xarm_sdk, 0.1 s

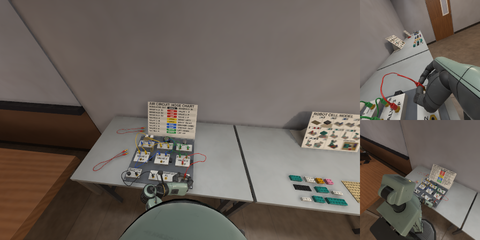R 441 -14 76, 79 -29 -54, -37 -93 -6, 0, tips 23 42 129, 25 68 131, 8 55 74, -13 52 67. Base. Head 3 44. Camera 112 4 889, 72 4 -70, 5 -100 0
arm.set_servo_cartesian([440.6, -13.6, 76.3, -173.7, -57.4, -27.3])
arm.set_gripper_position(3)
arm.move_thumb(22.5, 41.8, 128.8)
arm.move_index(25.2, 67.7, 130.7)
arm.move_middle(8.3, 54.9, 74.3)
arm.move_ring(-13.4, 51.9, 66.6)
base.move(0.0, 0.0, 0.0)
head.move(3.0, 44.1)

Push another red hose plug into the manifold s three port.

arm.set_servo_cartesian([440.5, -13.7, 76.5, -173.8, -57.4, -27.3])
arm.set_gripper_position(0)
arm.move_thumb(23.9, 49.5, 126.1)
arm.move_index(26.7, 57.9, 124.8)
arm.move_middle(8.3, 54.4, 74.6)
arm.move_ring(-13.5, 51.9, 66.5)
